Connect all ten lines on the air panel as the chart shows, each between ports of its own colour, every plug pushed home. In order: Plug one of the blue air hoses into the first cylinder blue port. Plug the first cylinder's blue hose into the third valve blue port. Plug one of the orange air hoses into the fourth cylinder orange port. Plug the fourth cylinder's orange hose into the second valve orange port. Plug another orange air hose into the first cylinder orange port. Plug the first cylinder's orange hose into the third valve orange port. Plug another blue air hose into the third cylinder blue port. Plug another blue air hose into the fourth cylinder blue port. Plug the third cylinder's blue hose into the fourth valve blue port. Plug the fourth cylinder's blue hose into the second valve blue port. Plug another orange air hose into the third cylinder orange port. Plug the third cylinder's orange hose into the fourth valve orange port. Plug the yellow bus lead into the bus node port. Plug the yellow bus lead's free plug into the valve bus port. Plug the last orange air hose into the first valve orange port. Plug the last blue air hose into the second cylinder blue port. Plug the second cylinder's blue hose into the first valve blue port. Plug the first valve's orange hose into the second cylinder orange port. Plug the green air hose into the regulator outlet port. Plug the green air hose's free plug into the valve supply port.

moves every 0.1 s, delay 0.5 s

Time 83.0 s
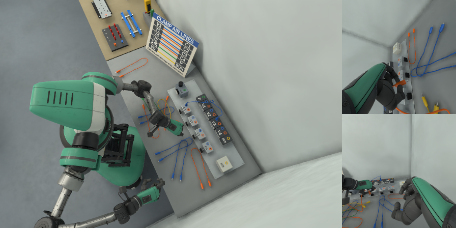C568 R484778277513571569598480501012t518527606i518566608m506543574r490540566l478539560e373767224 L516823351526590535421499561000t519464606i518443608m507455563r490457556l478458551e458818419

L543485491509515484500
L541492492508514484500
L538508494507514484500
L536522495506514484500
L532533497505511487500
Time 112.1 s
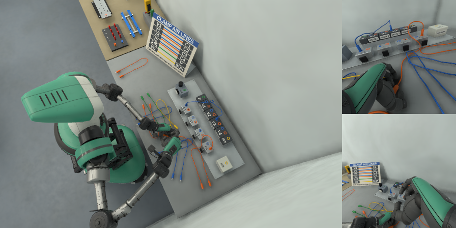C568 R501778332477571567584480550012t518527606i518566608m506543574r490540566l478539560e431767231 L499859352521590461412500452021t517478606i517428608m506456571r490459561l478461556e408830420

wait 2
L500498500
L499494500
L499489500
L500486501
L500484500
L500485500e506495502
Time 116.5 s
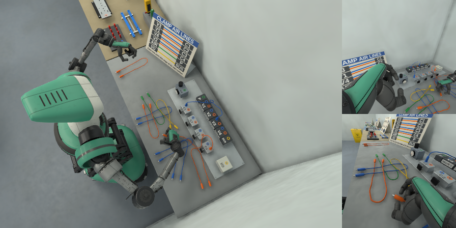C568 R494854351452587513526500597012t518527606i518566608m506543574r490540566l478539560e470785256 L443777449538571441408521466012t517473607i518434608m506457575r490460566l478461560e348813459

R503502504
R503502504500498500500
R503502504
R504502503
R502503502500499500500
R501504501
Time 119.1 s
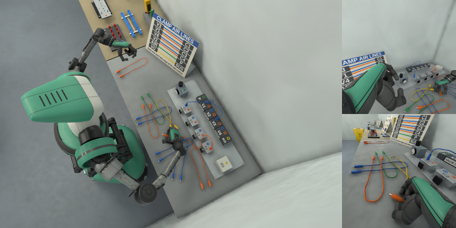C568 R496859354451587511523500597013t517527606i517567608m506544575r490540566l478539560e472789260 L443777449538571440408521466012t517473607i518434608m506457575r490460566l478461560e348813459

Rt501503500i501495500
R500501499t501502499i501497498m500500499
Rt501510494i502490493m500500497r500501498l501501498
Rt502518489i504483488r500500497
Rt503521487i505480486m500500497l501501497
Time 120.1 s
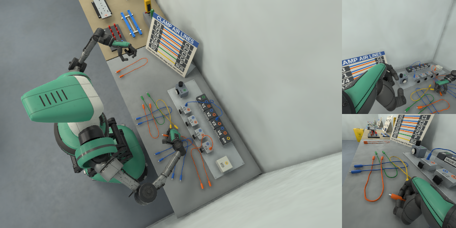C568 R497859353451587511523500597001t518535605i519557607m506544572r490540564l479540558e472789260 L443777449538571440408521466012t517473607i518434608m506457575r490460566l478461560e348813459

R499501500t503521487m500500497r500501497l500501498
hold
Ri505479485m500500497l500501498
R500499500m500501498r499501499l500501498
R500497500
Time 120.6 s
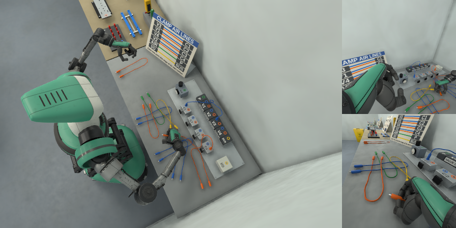C568 R497859353451587512523500597000t518535606i518557608m507544568r491540560l479540554e472789260 L443777449538571440408521466012t517473607i518434608m506457575r490460566l478461560e348813459

R500492501500500499500
R502484501499500498500t503520487i505480485m500500499r500501499
R506476503498500495500t502516491i504483489
R512467507497500489500t502512494i503487493m500501498r500501498l500501499
R519461511496499483500t501511494m500500499r500501499l500500499
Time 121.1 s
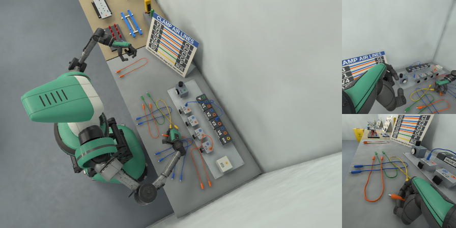C568 R497859353451587511523500597000t518535606i518556608m507545563r490541557l478542552e472789260 L443777449538571440408521466012t517473607i518434608m506457575r490460566l478461560e348813459

R527457515495499478500t502513494i503487492
R532457517494499474500t502514493i503486491m500500501l500499501
R535458519494499472500t502515492i503485490m500500501e511481512
R536459519494499471500t502517491i504483489
R537460520494499471500t503519489i504482487
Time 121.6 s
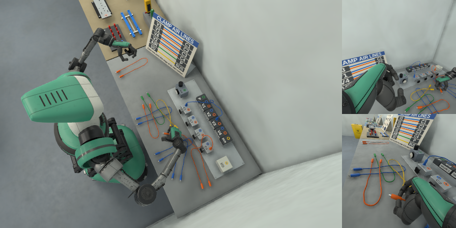C568 R499849355459591509523501597001t517535606i518556609m507545562r490542556l478542551e472785259 L443777449538571440408521466012t517473607i518434608m506457575r490460566l478461560e348813459

R537463520494499470500t503521487i504480485
R539467521494499470500t503522486i505479484
R542475522494499471500
R545486523494499471500
R548495524494499470500e511500530
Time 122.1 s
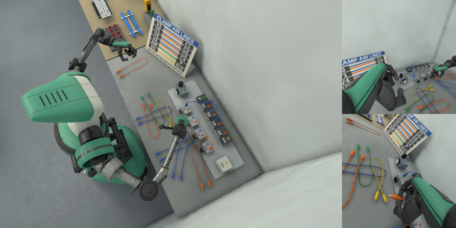C568 R518828363503600499521500598001t517535606i519556609m507545562r490543555l478542551e477776264 L443777449538571440408521466012t517473607i518434608m506457575r490460566l478461560e348813459

R550503525494499470500e510505533
R550509524495499471500e508512533
R546518521495499472500e506519533
R540524517496499476500
R532530512497499482500
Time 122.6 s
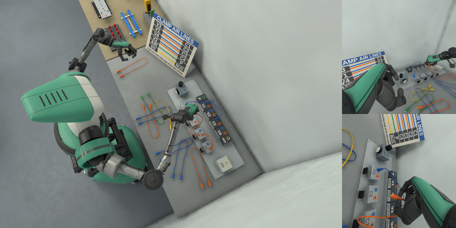C568 R541812374552585489520500598001t517535606i518556609m507545562r490543555l478542551e483772277 L443777449538571441408521466012t517473607i518434608m506457575r490460566l478461560e348813459

R524531505498499488500
R516528500499499493500
R510522498
R506515498t503520487i505480485
R504509499t503516491i504483489l501501499
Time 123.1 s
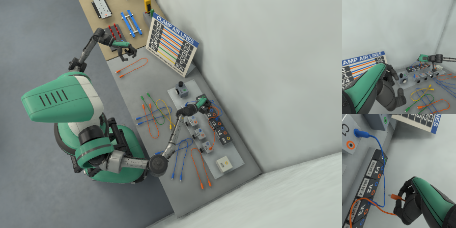C568 R567816385585549483520500598001t517535606i518556609m507545562r490543555l478542551e487778294 L443777449538571440408521466012t517473607i518434608m506457575r490460566l478461560e348813459

Rt502512494i503487492m500500499r500501499
Rt501510495i502489493
Rr499500500
Rm500500501l500500501
R500500499t502511494i503488493r500500501
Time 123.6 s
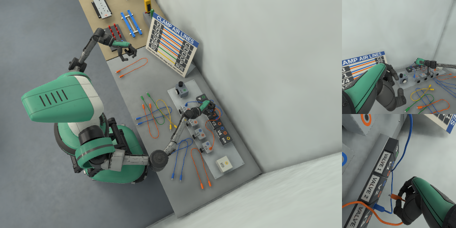C568 R575827386591539483519500598001t517535606i518556609m507545562r490543555l478542551e486787300 L443777449538571441408521466012t517473607i518434608m506457575r490460566l478461560e348813459

R502502498500500501500t502512494l500499501
R503503497500500502500i503488492
R503503497501500503500t502513493i503487492
R503503498501500503500
R503504498t502514493i503486491
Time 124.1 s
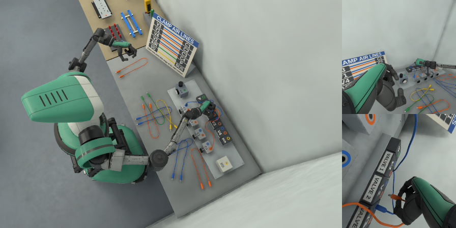C568 R576828386591539483519500598001t517535606i518556609m507545562r490543555l478543550e486787301 L443777449538571440408521466012t517473607i518434608m506457575r490460566l478461560e348813459

R503504498500500502500
R502505498
R501504499
R500505499
R500504500
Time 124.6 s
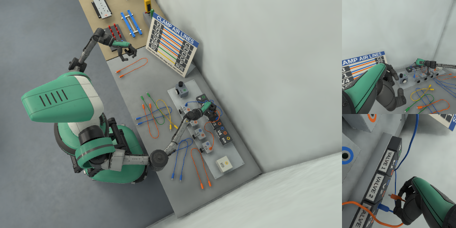C568 R577830385589542483519500598001t518535606i518556609m507545562r490544556l478542551e486787301 L443777449538571440408521466012t517473607i518434608m506457575r490460566l478461560e348813459

R500504500
R500504500
R500505500
R499506500
R499508499t502516491i503484489
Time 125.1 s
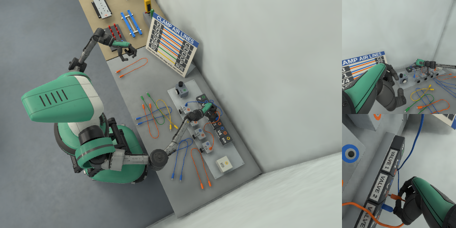C568 R578832385588544483519500598001t518535606i519556609m507545563r490544556l478542551e486788302 L443777449538571440408521466012t517473607i518434608m506457575r490460566l478461560e348813459

R500509499500500501500t503518490i504482488
R501509499t503520488i504480486
R501510499t504522486i505479484
R500511499
R500512498
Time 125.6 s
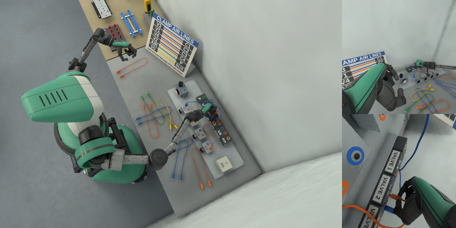C568 R578834385588544483519500598001t517535606i519556609m507545563r490544556l478542551e486789302 L443777449538571440408521466012t517473607i518434608m506457575r490460566l478461560e348813459

R501511498
R501513498
R501514499
R502502500500500500500
R501501499
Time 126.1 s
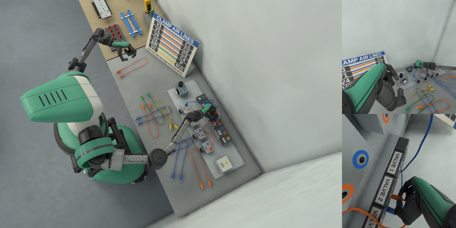C568 R578836385588544484519500598000t516535606i518556609m507545563r490544556l478542551e486790303 L443777449538571440408521466012t517473607i518434608m506457575r490460566l478461560e348813459

hold
hold
hold
hold
R500502499499500501500t503517490i504483489
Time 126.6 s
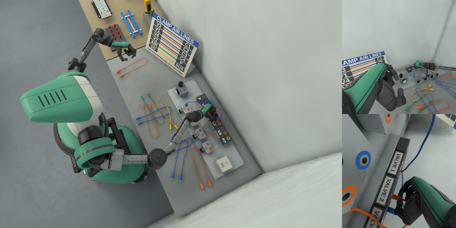C568 R578836385588544484519499598000t515535606i518556609m507545563r490544556l478542551e485791303 L443777449538571440408521466012t517473607i518434608m506457575r490460566l478461560e348813459

Rt501506497i501494497
Rt500499500i500501500
Rt500499500
Rt500498500i500501500
R501502499t500497501i500501500
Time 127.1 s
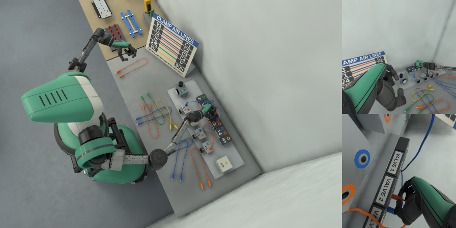C568 R578836385589544484518499598000t516535606i518556608m507545563r490544556l478542551e485791302 L443777449538571440408521466012t517473607i518434608m506457575r490460566l478461560e348813459

Rt500494501i499506499m500499502r500499501l500499501
Rt501492501i499510498m500499505r500500503l500500503
Rt501496500i499508499m500500506r500499505l500499504
Ri500503500m500500506r500496505l502497504
Rt501501499m500500506r500498505l501498504
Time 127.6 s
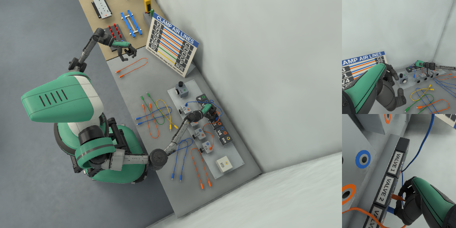C568 R578836385588544484518500598003t516534606i518559609m507545563r490544556l478542551e486790302 L443777449538571440408521466012t517473607i518434608m506457575r490460566l478461560e348813459

R499497500i500499500m500499505r500500503l501499504
R498494500i500499500r500501503
R496489501r500500502
R492484501
R485479503r500499501
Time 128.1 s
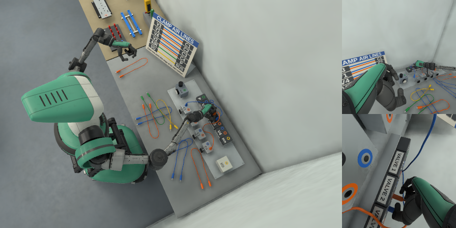C568 R578837385588544483518500598015t516526607i517568608m507545569r490541561l478540555e486790302 L443777449538571440408521466012t517473607i518434608m506457575r490460566l478461560e348813459

R478475504500500501500
R471469506501500503500
R465466507501499507500
R458467509501497512500e502475487
R452471511502495515500e501475488
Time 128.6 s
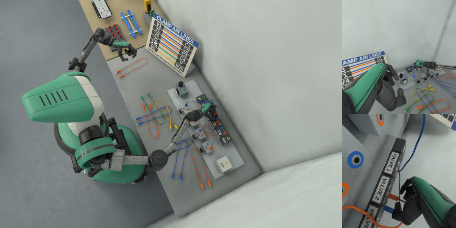C568 R576833385588544484518500598013t517527606i517567608m507544574r490541565l479539559e486789301 L443777449538571440408521466012t517473607i518434608m506457575r490460566l478461560e348813459

R447478513502495518500
R443486514502495520500
R440494515501494521500
R440500515501494521500
R441507515501494521500
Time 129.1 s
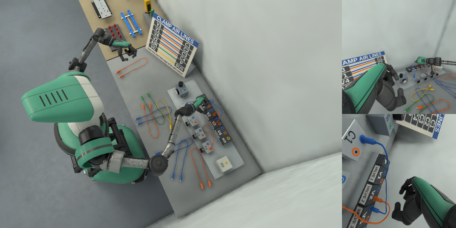C568 R560818389584552486516500599013t517527606i517567608m507544574r490540566l479539559e487780293 L443777449538571440408521466012t517473607i518434608m506457575r490460566l478461560e348813459

R443514514500494521500e501501507
R445522514500494521500e501505509
R447526514499494521500e501510511
R446525514499494521500e501512513
R445518515499494520500
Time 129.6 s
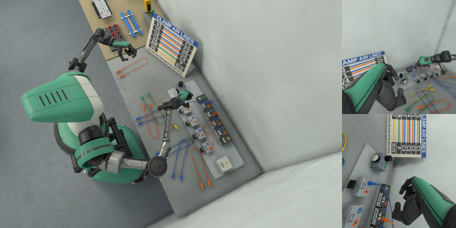C568 R530812396563577496506500600013t517527606i517567608m507544574r490540566l479539559e487774291 L443777449538571440408521466012t517473607i518434608m506457575r490460566l478461560e348813459

R449511513499495518500
R456506512499496516500
R469503508499497511500
R481501505499498507500
R491500502
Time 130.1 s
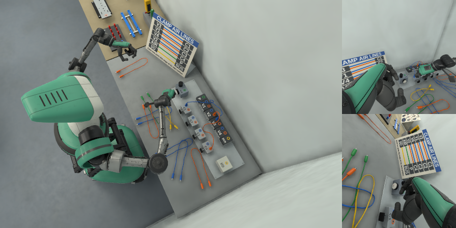C568 R500824404532595501495501600013t517527606i517567608m507544574r490540566l479539559e487778296 L443777449538571440408521466012t517473607i518434608m506457575r490460566l478461560e348813459

hold
hold
hold
B501503500
B502512500
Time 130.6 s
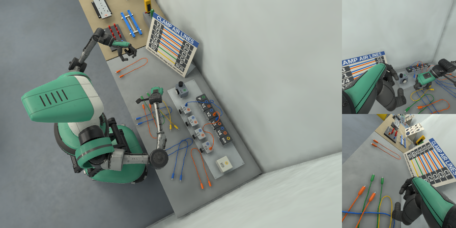C568 R479827409508600501488500599013t517527606i517567608m507544574r490540566l479539559e487782302 L443777449538571440408521466012t517473607i518434608m506457575r490460566l478461560e348813460

B504526500
B506538500
B507548501
B508554501
B509556500
B509554500
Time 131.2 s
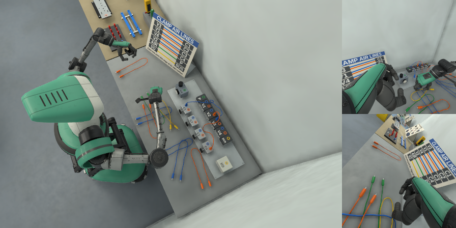C568 R478827410507600501488500599013t517527606i517567608m507544574r490540566l479539559e487782304 L443777450538571441408521466012t517473607i518434608m506457575r490460566l478461560e348813461

B507549501
B506540501
B504528500
B502515500
hold
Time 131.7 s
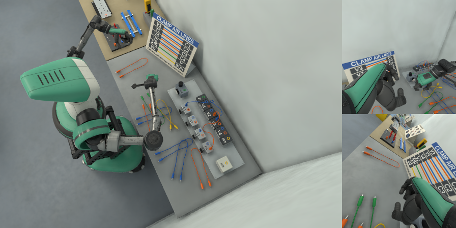C568 R471827436507600501487500599013t517527606i517567608m507544574r490540566l479539559e480782328 L435777475538571440408521466012t517473607i518434608m506457575r490460566l478461560e340813485

hold
hold
hold
hold
hold
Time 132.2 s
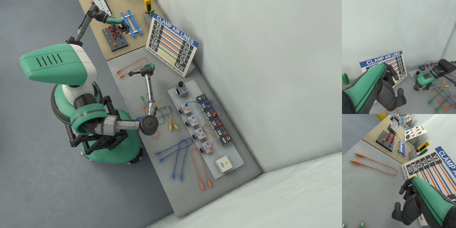C568 R465827454508600500487501599013t517527606i517567608m507544574r490540566l479539559e474782346 L429778494538570440408521466012t517473607i518434608m506457575r490460566l478461560e335813503

hold
R495501500500499502500
R487503503499499504500
R475505507499498508500
R465507510498496511500
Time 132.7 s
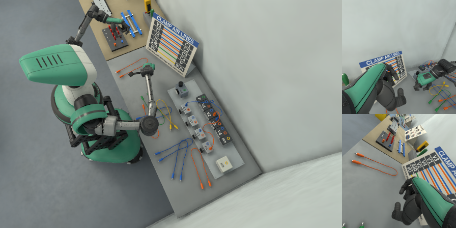C568 R465827453507600501487500599013t517527606i517567608m507544574r490540566l479539559e474782346 L430777493538571441408521466012t517473607i518434608m506457575r490460566l478461560e335813503

R454506512498495515500
R446505514497495517500
R442507515496494518500e493514527
R443510515496494518500e491516528
R449517514496494518500
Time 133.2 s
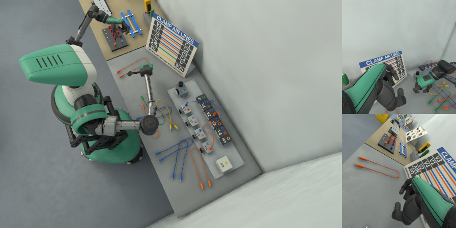C568 R460829454501600500486500599013t517527606i517567608m507544574r490540566l479539559e474783348 L430777492538571441408521466012t517473607i518434608m506457575r490460566l478461560e335813503

R455526512496495517500
R466533509497496514500
R476535506498497510500
R486532503499498506500
R493526501
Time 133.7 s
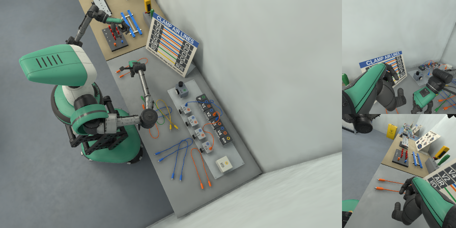C568 R431833461473596493476501597013t517527606i517567608m507544574r490540566l479539559e471790360 L430777492538571441408521466012t517473607i518434608m506457575r490460566l478461560e334813503

R498517501
R500510500500500500500
R501504500
hold
R500500500
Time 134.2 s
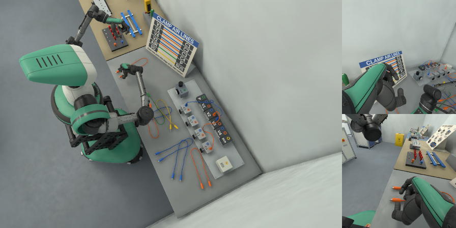C568 R414848465453587484469500595013t517527606i517567608m507544574r490540566l479539559e463804369 L430777492538571441408521466012t517473607i518434608m506457575r490460566l478461560e335813503

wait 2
R499500502500501500500
R499501504
R499502505e500497505
R499502505500501500500
R499502505
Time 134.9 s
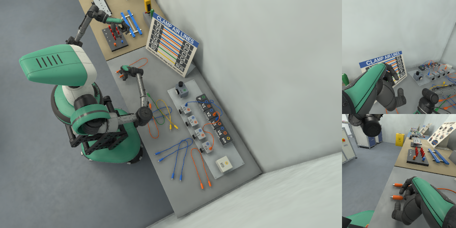C568 R414854466452587484468500595013t517527606i517567608m507544574r490540566l479539559e462807369 L430777492538571441408521466012t517473607i518434608m506457575r490460566l478461560e334813503

R499502504500501499500
R499503503
R499504501
R500505500
R500506500
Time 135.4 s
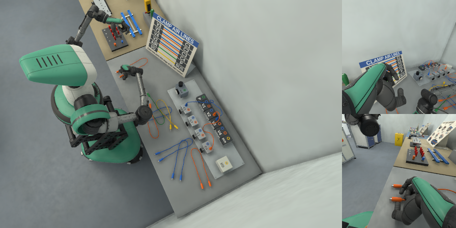C568 R414855468452586485470500595013t517527606i517567608m507544574r490540566l479539559e461806371 L430777492538571441408521466012t517473607i518434608m506457575r490460566l478461560e335813503

R500506500
R500506500
R500505500
R499505499
R499505499
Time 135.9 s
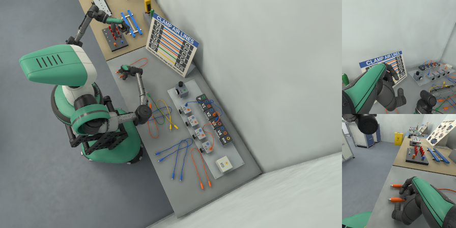C568 R413857469453587485470500595013t517527606i517567608m507544574r490540566l479539559e461807372 L430777492538571441408521466012t517473607i518434608m506457575r490460566l478461560e335813503

R500499500l500500501
R500499500t500500501
hold
hold
hold
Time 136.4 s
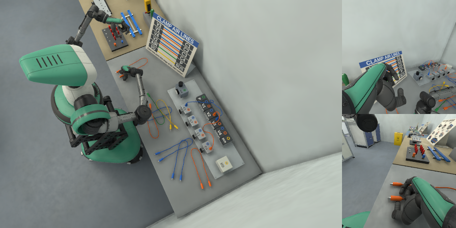C568 R413859469453587486470500596013t517527606i518566607m507544574r490540566l479539559e460808372 L430777492538571441408521466012t517473607i518434608m506457575r490460566l478461560e335813503

hold
Rl501501500
Rt500504500i500496500
Rt500505500i500495500
Ri501495500
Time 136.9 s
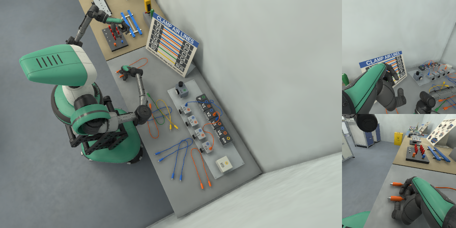C568 R413859469453587485470500596013t517527607i517567608m507544574r490540566l479539560e460808372 L430777492538571441408521466012t517473607i518434608m506457575r490460566l478461560e335813503

Ri501495500
Rt500502500i501495500
Rt500502500i500495500
Ri500497500
R500501500t501505497i501494497r500500499l500500499
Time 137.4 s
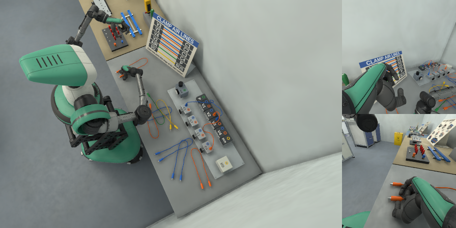C568 R413859469453587485470500595007t518531607i518563608m507544574r490540566l479540560e460808372 L430777492538571441408521466012t517473607i518434608m506457575r490460566l478461560e335813503

Rt502514492i503486491m500500497r500500497l500500497
Rt503522487i505480486
Rt502522487i504480487m500500497r500500497l500500497
Rt502519489i504483489m500500497r500500497
R499501499t501515492i503486492m500500497r500500497l500500498
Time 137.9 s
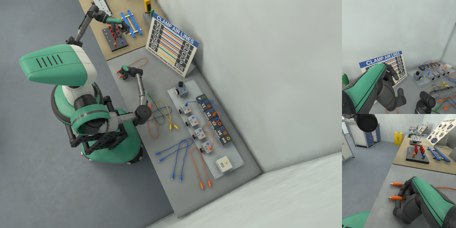C568 R413859469453587485470500595003t517533607i518558609m507544574r490540566l479540560e460808372 L430777492538571441408521466012t517473607i518434608m506457575r490460566l478461560e335813503

Rm500500497r500500497l500501498
Rt501513493i503487493m500500497r500500497l500501498
Rt501516491i503485491m500500497l500501498
Rt501518489i503483489m500500497r500501498l500501498
Rt501520488i504482488m500500497l500501498
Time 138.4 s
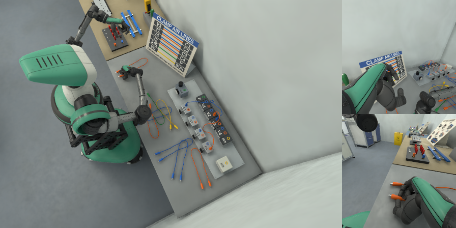C568 R413859469453587485470500595000t519534607i519556608m507544569r490540561l479540556e460808372 L430777492538571441408521466012t517473607i518434608m506457575r490460566l478461560e335813503

Rt502522486i504480486m500501498l500501498
Rr499501499
hold
R500499500r499502499
R500497500
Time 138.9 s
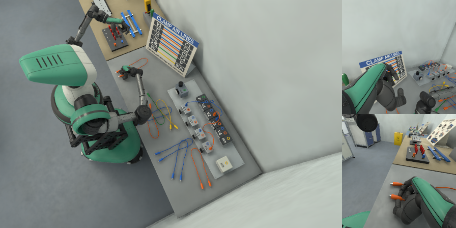C568 R413859469453587485470500596000t519534607i519556608m507544565r490540557l478541552e460808372 L430777492538571441408521466012t517473607i518434608m506457575r490460566l478461560e335813503

R500493500
R502485499t501517489i503483489m500501499r500501499
R506477498501499498500t501513493i503487493m500501498l500500499
R513469497502498494500t500510494i502489494
R520464495503498491500t501512493i503488493m499500500
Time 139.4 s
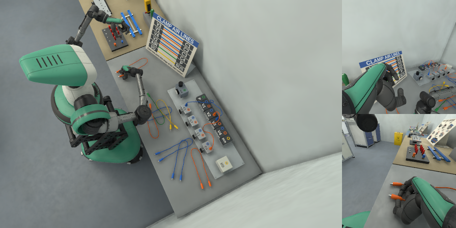C568 R413859469453587485470500595001t518535607i519556608m507545563r490542556l478542551e460808372 L430777492538571441408521466012t517473607i518434608m506457575r490460566l478461560e335813503

R527461493504497488500t501515491i503486491m500500501
R534462492505496486500t501517490i503484490l501500501e516469490
R539468491505496485500t502519488i504483488
R542476490505496485500t502521486i504481486
R546486489506495485500t502522485i504480485
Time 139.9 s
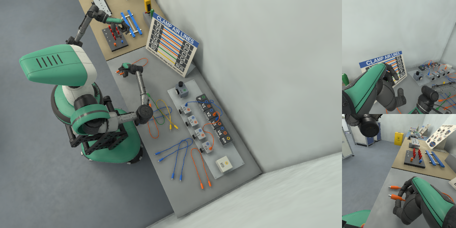C568 R417848468458590486469500595001t518534607i519556608m507546561r490543555l478542550e463804371 L430777492538571441408521466012t517473607i518434608m506457575r490460566l478461560e335813503

R550493488506495485500t502522486
R552495488506496485500t501517489i503483489
R551494488507496485500t501513493i503487493m500500499r500501499l500500499
R550490488507496485500t500510494i502490494e505490478
R549486487507496485500e504488478
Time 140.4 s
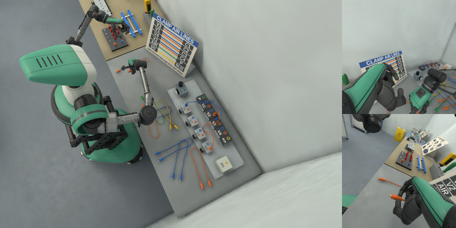C568 R437832464483598493463500593001t518535607i519556608m507546562r490543555l478542551e470790364 L430777492538571441408521466012t517473607i518434608m506457575r490460566l478461560e335813503

R547484486507496485500m500500501r500499500l500500501
R545483482508496485500
R542484477508496486500
R539485471508496486500
R536485465508496486500
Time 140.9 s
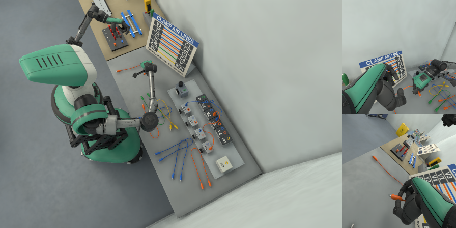C568 R465828458510599506455500590002t518534607i520556608m507546561r490544555l478542550e473786353 L430777492538571441408521466012t517473607i518434608m506457575r490460566l478461560e335813503

R533484461508496486500e492496454
R532485459509496486500t502512494i499489494r500500501e489496454
R533486459509496487500t502511494e485499456
R534491458509496487500t502513493i500488493e482501458
R535494457509496487500t502515492i503487492
